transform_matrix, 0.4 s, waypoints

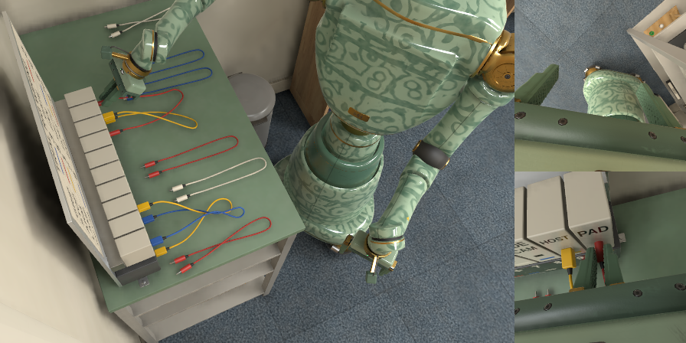R 465 -593 973, 58 -42 -69, -58 -81 1, 11. L 432 197 789, 0 0 -100, 0 -100 0, 110. Base. Camera 934 40 2041, -42 -16 -89, -50 87 8
right matrix: 0.567 -0.582 0.583 0.465 -0.400 -0.813 -0.422 -0.593 0.720 0.006 -0.694 0.973; gripper: 0.011
left matrix: 1.000 0.000 -0.002 0.432 0.000 -1.000 0.001 0.197 -0.002 -0.001 -1.000 0.789; gripper: 0.110
base: 0.000 0.000 0.000

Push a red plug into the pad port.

right matrix: 0.568 -0.582 0.583 0.463 -0.400 -0.813 -0.422 -0.592 0.719 0.006 -0.695 0.975; gripper: 0.026
left matrix: 1.000 0.000 -0.001 0.431 0.000 -1.000 0.000 0.198 -0.001 0.000 -1.000 0.789
base: 0.000 0.000 -0.001
